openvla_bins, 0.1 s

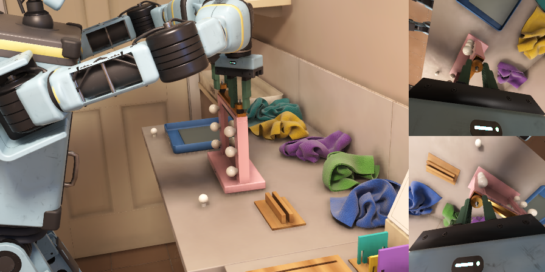R 89 -82 1261, 6 94 33, -80 -15 58, 25. L 52 -150 1463, 7 94 33, 88 -21 42, 24. Base. Camera 586, -6 -94 -33

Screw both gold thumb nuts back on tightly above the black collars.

128 128 128 131 170 143 0 128 128 128 131 170 142 1 128 128 128
